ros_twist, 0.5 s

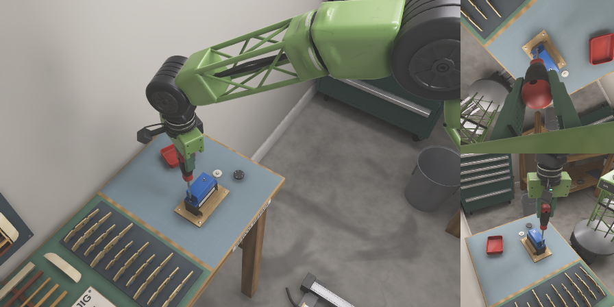R 924 29 1087, 0 1 -100, 82 -57 -1, 31. Base. Camera 599 541 1886, 24 -57 -79, -93 -37 -1

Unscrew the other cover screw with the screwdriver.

twist: {linear: {x: 0.002, y: -0.001, z: 0.000}, angular: {x: 0.00, y: 0.00, z: 1.54}}
gripper: {position: 0.000}
cmd_vel: {linear: {x: 0.000, y: 0.000}, angular: {z: 0.000}}
